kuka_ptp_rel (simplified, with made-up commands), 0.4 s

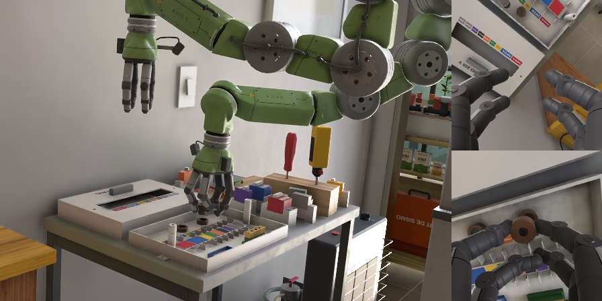R joints -46 12 35 44 145 107 -63, 436 160 886, 5 3 -100, -26 -96 -4, 18, tips 18 -20 146, 18 14 146, -18 15 145, -18 10 131. L joints 14 0 86 32 109 160 42, 527 310 1126, 0 0 -100, -60 80 0, 39, tips 18 27 146, 18 -28 147, -18 -28 147, -18 28 147. Torso joints 832. Base. Camera -369 1241 1313, 57 -80 -21, -80 -59 8

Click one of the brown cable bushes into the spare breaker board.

R: PTP_REL {A1 -0.80, A2 1.19, A3 -2.42, A4 -0.14, A5 -0.98, A6 -1.84, A7 9.52}
R: GRIP(3.2)
L: PTP_REL {A1 -0.03, A2 0.16, A3 -0.18, A4 -0.02, A5 0.02, A6 -0.04, A7 0.06}
L: GRIP(38.3)
